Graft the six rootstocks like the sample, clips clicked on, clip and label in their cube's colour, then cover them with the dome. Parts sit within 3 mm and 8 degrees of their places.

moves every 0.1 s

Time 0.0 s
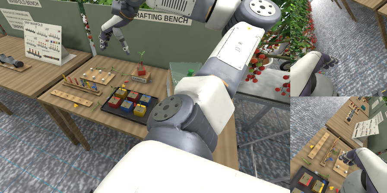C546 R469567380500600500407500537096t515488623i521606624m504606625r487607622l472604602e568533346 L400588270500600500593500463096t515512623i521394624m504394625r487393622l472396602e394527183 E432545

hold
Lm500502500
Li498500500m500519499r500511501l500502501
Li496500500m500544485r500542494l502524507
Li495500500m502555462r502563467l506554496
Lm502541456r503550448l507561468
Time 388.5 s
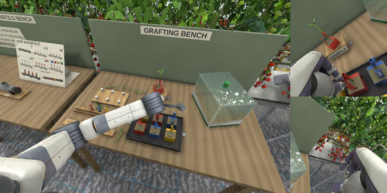C546 R622584325527592529563460567016t517525607i517569608m506543574r490540566l478539560e639568227 L516637357503600508485508402000t515460624i516447626m506456566r490458559l479459553e433615309 E515545

L500501500502501498500
L499502499504502497500
L498502498504502498500
L499502499t501494499
L500503500
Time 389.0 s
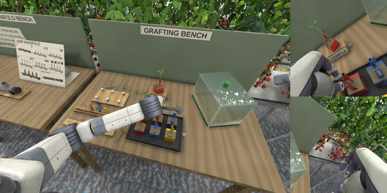C546 R622584325527592529563460567016t517525607i517569608m506543574r490540566l478539560e640568227 L516638356505599512483513402000t515460624i516447626m506456566r490458559l479459553e430616307 E515545

L501504500
L501504500
L500504500
L499504500
hold
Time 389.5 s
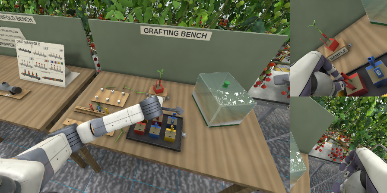C545 R622584325527592529563460567016t517525607i517569608m506543574r490540566l478539560e640568227 L516639357506599512483513402000t515460624i516447626m506456566r490458559l479459553e430616307 E515545

hold
L500500500
L500497500
L500495500
L500495501
hold
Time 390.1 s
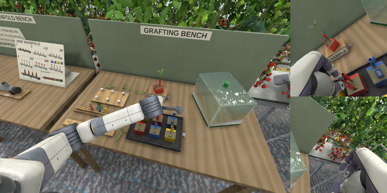C546 R622584325527592529563460567016t517525607i517569608m506543574r490540566l478539560e639568226 L516638356505599512483513402000t515460625i516447626m506456566r490458559l479459553e430616307 E515545

L500499500
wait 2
L500500500499500500500
L500500500498501500500
hold
L500502500
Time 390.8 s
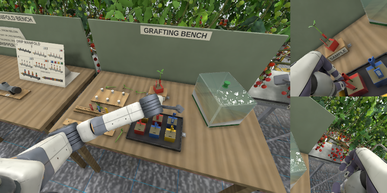C546 R622584325527592529563460567016t517525607i517569608m506543574r490540566l478539560e639568227 L516638356505599510482511402000t515460625i516447626m506456566r490458559l479459553e431616308 E515545

L500503501
L500504500
L500504500
L500505500
L500504500
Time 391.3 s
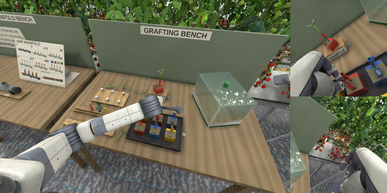C546 R622584325527592529563460567016t517525607i517569608m506543574r490540566l478539560e639568227 L516639356505599510482511402000t515460625i516447626m506456566r490458559l479459553e430616307 E515545

hold
hold
hold
L500502500
L500503500
L500504500
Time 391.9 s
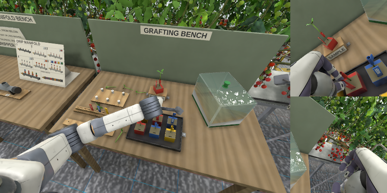C546 R622584325527592529563460567016t517525607i517569608m506543574r490540566l478539560e639568227 L516640356505599510482511402000t515460625i516447626m506456566r490458559l479459553e430616307 E515545

L500504500
L500504500
hold
hold
hold
Lt501495498i501505498
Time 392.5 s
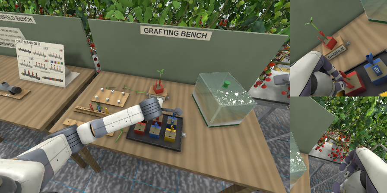C546 R622584325527592529563460567016t517525607i517569608m506543574r490540566l478539560e639568227 L516642356505599510482511402000t515460625i516447626m506456566r490458559l479459553e430617306 E515545

Lt500498499i500502499
Lt500501500i500499500
Lt500503500i500497500
Lt500505500i499495500
Lt500508500i499491500m500500502r500501503l500500502
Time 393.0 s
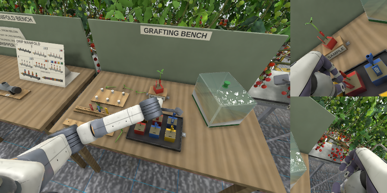C546 R622584325527592529563460567016t517525607i517569608m506543574r490540566l478539560e639568227 L516642356505599510482511402000t515464624i516444626m506456566r490458559l479459553e430617306 E515545

Lt500505500i499494500m500499504r500502503
Li499494500r500502504l501502503
Li499494500m500499503r500501503l501502503
L499496500m500500502l500502503
L498491499i499494501m500500502r500500502l500500502
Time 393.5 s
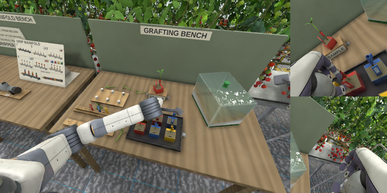C546 R622584325527592529563460567016t517525607i517569608m506543574r490540566l478539560e639568227 L516641356505599510482511402006t515468624i516439625m506455572r491461564l479461558e430617306 E515545

L496483497l500500502
L491477496499500500500i500500501m500501501r500500502
L475476500i500502500m500501501r500499501e479488504
L457479506498501501500i500503500e462484501
L442486512498502501500m500501501e448481494
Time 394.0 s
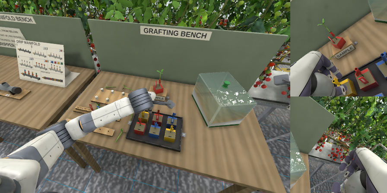C546 R622584325527592529563460567016t517525607i517569608m506543574r490540566l478539560e639568227 L507632356505599509482510402006t515468624i515438626m506456573r491460566l479461560e422613308 E515545

L435491515498502501500e443480488
L432496517498501501500
L431498517498501502500
L431499518498502502500
L432500518498502501500
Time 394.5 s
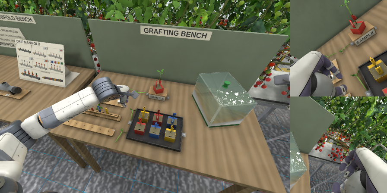C546 R622584325527592529563460567016t517525607i517569608m506543574r490540566l478539560e639568226 L472629365503600505478506403006t515468624i515439626m507457574r491460566l479461560e396602299 E515545

L432501518498501501500
L433502518498501501500
L432504518498501501500
L432506518498501501500e471466479
L434509517498502501500e476468481
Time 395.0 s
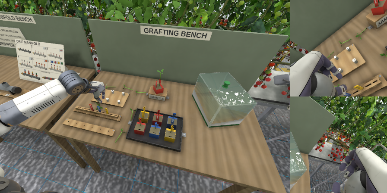C546 R622584325527592529563460567016t517525607i517569608m506543574r490540566l478539560e639568226 L443631372502600502477503403006t515468624i515439626m507457574r491460566l479461560e378587288 E515545

L437511517
L451515513499501501500
L466517509499501501500
L483516505
L492513503
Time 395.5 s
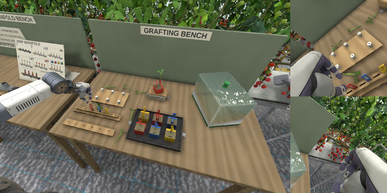C546 R622584325527592529563460567016t517525607i517569608m506543574r490540566l478539560e640568226 L421638378501600500474500403006t515468624i515439626m507457574r491460566l479461560e373580283 E515545

L498508500
L499504500
hold
hold
hold
L500503501
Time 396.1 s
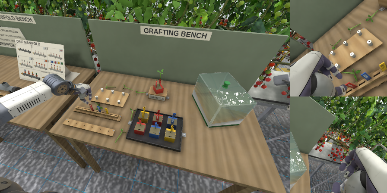C546 R622584325527592529563460567016t517525607i517569608m506543574r490540566l478539560e639568226 L420640378500600500474500403006t515468624i515439626m507457574r491460566l479461560e373581283 E515545

L500506501500499501500
L499509501
L500510501
L499510501
L500510501
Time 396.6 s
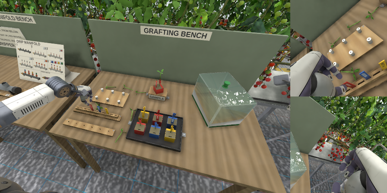C546 R622584325527592529563460567016t517525607i517569608m506543574r490540566l478539560e639568226 L420644379500600500475500403006t515468624i515439626m507457574r491460566l479461560e374583284 E515545

L499510501
L500510500
L500509500
L501508500
L500506500
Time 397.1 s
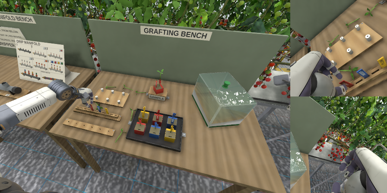C546 R622584325527592529563460567016t517525607i517569608m506543574r490540566l478539560e639568226 L420648379500600500475500403006t515468624i515439626m507457574r491460566l479461560e375585284 E515545

L500504500
L499502500
hold
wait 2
Lt500495500i501505500
hold
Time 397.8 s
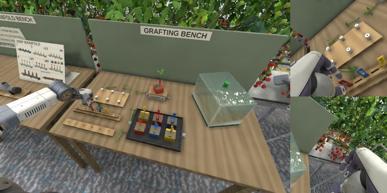C546 R622584325527592529563460567016t517525607i517569608m506543574r490540566l478539560e639568226 L420649379500600500475500403004t515467624i516440626m507457574r491460566l479461560e375586284 E515545

Lt500495500i501506500
Lt500495500i500506500
Lt500495500i500506500
Lt500495500
L500499500t500498499i501504499
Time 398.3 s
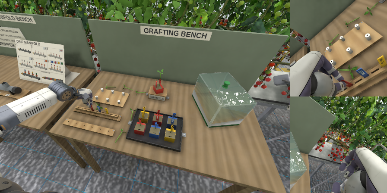C546 R622584325527592529563460567016t517525607i517569608m506543574r490540566l478539560e639568226 L420649379500600500475500403000t515461625i516447626m507457574r491460566l479461560e375586284 E515545

L500496500t500494497i501508497m500500498r499500498l500499498
L500492500m500500497r499500497l500500497
L500488500t501493498m500500497
L500486500m500500497r500500497l501500498
L501484500m500500497r500500497l501499498
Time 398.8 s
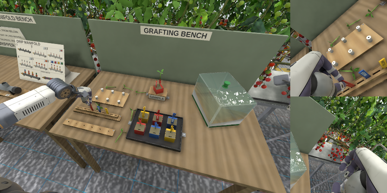C546 R622584325527592529563460567016t517525607i517569608m506543574r490540566l478539560e639568226 L420646379499600500475500403000t515461624i517448625m507457571r490460563l479461557e374584284 E515545

L501485500i501507498m500500497l501499498
L500488500
L500492500m500499498r500499499l500499498
hold
L500499500
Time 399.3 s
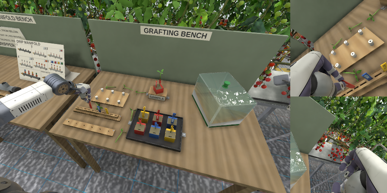C546 R622584325527592529563460567016t517525607i517569608m506543574r490540566l478539560e639568226 L420640379499600500475500403000t515461624i516448626m507456567r490459560l479459554e374582284 E515545

hold
hold
L501495499
L504488498
L512477494497501501500
L522471490495501501500
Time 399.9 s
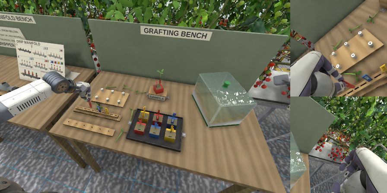C546 R622584325527592529563460567016t517525607i517569608m506543574r490540566l478539560e640568226 L421637378499600500475500403000t515461624i516448626m507456567r490459560l479459553e373581284 E515545

L536467484493502502500
L547468478493501502500
L553473474495501503500
L556479472497500503500
L558486471
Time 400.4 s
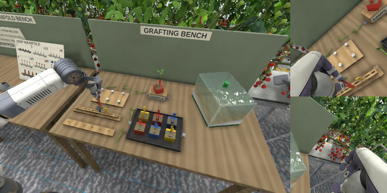C546 R622584325527592529563460567016t517525607i517569608m506543574r490540566l478539560e639568227 L443622367495599491474490404000t515461624i516448626m507456566r490459560l479459553e379584292 E515545

L559491471500499501500
L559497470501498501500e529520524
L558502470503497500500
L558508469504497499500
L557514469506496498500
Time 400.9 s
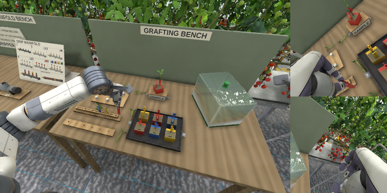C546 R622584325527592529563460567016t517525607i517569608m506543574r490540566l478539560e639568227 L471621353495600494477493403000t515461624i516448626m507456566r490459560l479459553e393595302 E515545

L552522472507495497500
L546529475507495495500
L533530481506495495500
L521528488505496496500
L510522494
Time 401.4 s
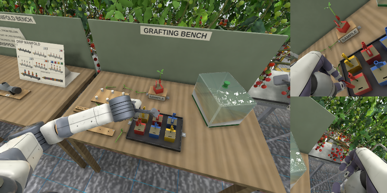C546 R622584325527592529563460567016t517525607i517569608m506543574r490540566l478539560e639568227 L491633343501600504485504401000t515461624i516448626m507456566r490459560l479459553e407609302 E515545

L505517497
L501510499
hold
hold
hold
L500500500501500500500
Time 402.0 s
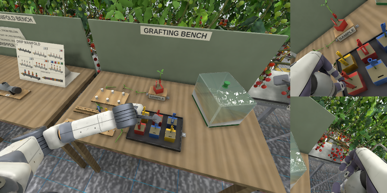C546 R622584325527592529563460567016t517525607i517569608m506543574r490540566l478539560e639568226 L492638342502600505485505401000t515461624i516448626m507456566r490459560l479459553e407611301 E515545

L499501500
L499502500501500500500
L499502500
L500503500
L500504500
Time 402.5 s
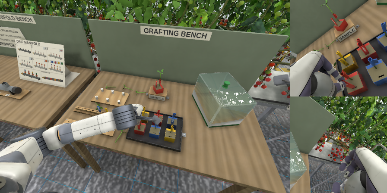C546 R622584325527592529563460567016t517525607i517569608m506543574r490540566l478539560e639568226 L492639342501600506485506401000t515461624i516448626m507456566r490459560l479459553e407611300 E515545

L500504500t502493498r500499499
L500504500e498498501
L500503500
L500503500
hold
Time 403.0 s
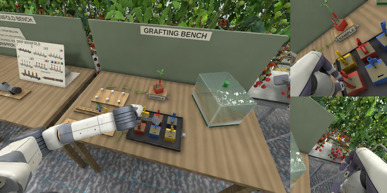C545 R622584325527592529563460567016t517525607i517569608m506543574r490540566l478539560e639568227 L492639342502600507486507401000t515460624i516448626m507456566r490458559l479459553e407611301 E515545

L500503500500500500500
hold
hold
L499499500
L499496500
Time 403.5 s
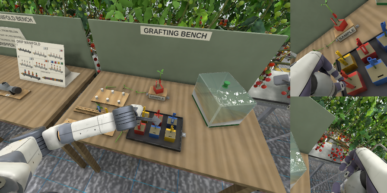C545 R622584325527592529563460567016t517525607i517569608m506543574r490540566l478539560e639568227 L492639342502600507486507401000t515460624i516448626m507456566r490458559l479459553e407611300 E515545

L500495501
L500495500
L500497500
hold
hold
hold
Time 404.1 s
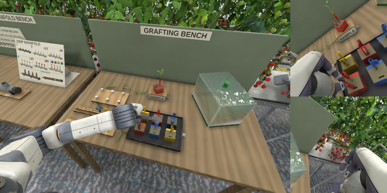C546 R622584325527592529563460567016t517525607i517569608m506543574r490540566l478539560e639568227 L492638342502600507486507401000t515460624i516448626m507456566r490458559l479459553e407610301 E515545

L500501500500502500500
L500502500501503500500
L500503499
L500503500
L500503500
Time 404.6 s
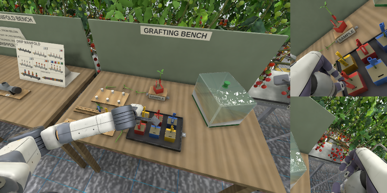C546 R622584325527592529563460567016t517525607i517569608m506543574r490540566l478539560e640568227 L492638342502600507483508402000t515460624i516448626m507456566r490458559l479459553e406610300 E515545

L500504500
L501504500
L500504500
L500503500
hold
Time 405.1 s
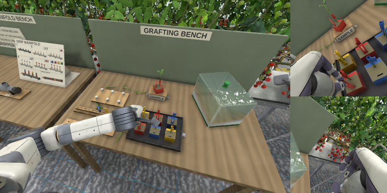C546 R622584325527592529563460567016t517525607i517569608m506543574r490540566l478539560e639568227 L492640342502600507483508402000t515460624i516448626m507456566r490458559l479459553e406611300 E515545

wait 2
L500502500
L500504500
L500506500
L500506500
L501505500
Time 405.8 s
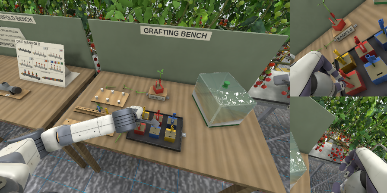C546 R622584325527592529563460567016t517525607i517569608m506543574r490540566l478539560e639568226 L492642342502600507483508402000t515460624i516448626m507456566r490458559l479459553e405611299 E515545

L501503500
hold
hold
hold
Lt501496499i501503499
Lt499500500i500501500
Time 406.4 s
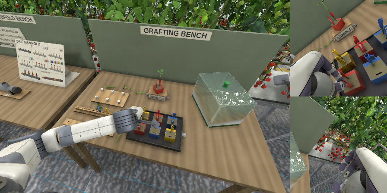C546 R622584325527592529563460567016t517525607i517569608m506543574r490540566l478539560e639568227 L492643342502600507483508402000t515461625i517447626m507456566r490458559l479459553e406612299 E515545

Lt500502500i500498500
Lt500504500i499496500
Lt501508500i499490500m500500502r500500502l500500501
Lt500507500i499492500m500501505l500502503
Lt500503500
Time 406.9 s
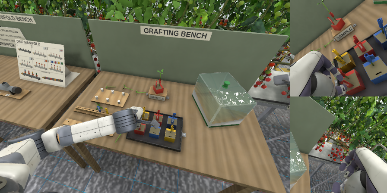C545 R622584325527592529563460567016t517525607i517569608m506543574r490540566l478539560e639568227 L492643342502600507483508402004t515469625i516443625m507456570r490458561l478460555e406612299 E515545

Li499493501m500501504r500500502l500500502
L500498501m500500502l500500502
L499494500i499492501m500500502r500500502
L498488499r500500502l500500502
L497481498i499493501m500500501r500500502l501500502
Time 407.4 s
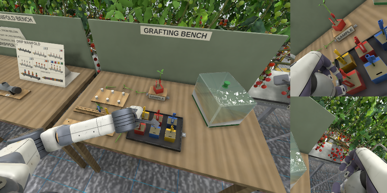C546 R622584325527592529563460567016t517525607i517569608m506543574r490540566l478539560e639568227 L491640341502600507483508402007t515468625i515437625m507457574r490458563l478461558e405611299 E515545

L493477501499500501500
L485477506497501502500i500502500r500501501
L474481515495502503500i500504500r500501501
L462486525494502504500e472472501
L453491532494502503500r500501501e465468495
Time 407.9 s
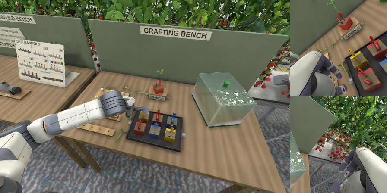C546 R622584325527592529563460567016t517525607i517569608m506543574r490540566l478539560e639568226 L480631347498600501481501402006t515468625i515438626m507457574r490459565l479461559e399604301 E515545

L447495535495502502500
L445498535496502501500
L443500535497502500500
L443501534499502499500
L443503533500502498500
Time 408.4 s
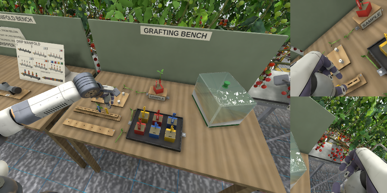C546 R622584325527592529563460567016t517525607i517569608m506543574r490540566l478539560e639568226 L453631364497600496477495403006t515468625i515438626m507457574r490460566l479461559e383590294 E515545

L445507530501502498500
L449511526503502498500
L459514520
L472516513503501499500
L485515507
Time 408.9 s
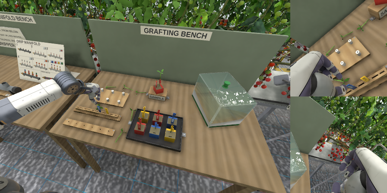C546 R622584325527592529563460567016t517525607i517569608m506543574r490540566l478539560e640568226 L434636374500600499474499403006t515468625i515438626m507457574r490460566l479461559e376583287 E515545

L493514503
L498510501
hold
hold
hold
L500503501501500500500
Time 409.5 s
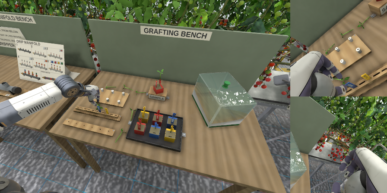C546 R622584325527592529563460567016t517525607i517569608m506543574r490540566l478539560e639568226 L433640375500600499474500403006t515468625i515438626m507457574r490460566l479461559e375583286 E515545

L500506501
L499509502
L499510502
L499511502
L499511500
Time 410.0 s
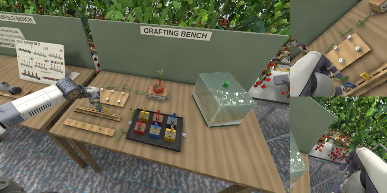C546 R622584325527592529563460567016t517525607i517569608m506543574r490540566l478539560e639568226 L432644376500600500474500403006t515468625i515438626m507457574r490460566l479461559e376585286 E515545

L500511500
L500510500
L500509500
L499507500
L500505500
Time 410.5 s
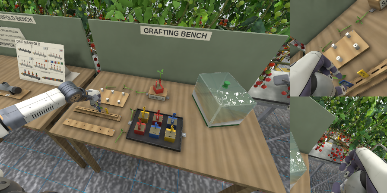C546 R622584325527592529563460567016t517525607i517569608m506543574r490540566l478539560e639568226 L432648376500600500474500403006t515468625i515438626m507457574r490460566l479461559e377587286 E515545

L500503500
L500502500
hold
hold
hold
Lt500494500i501506500
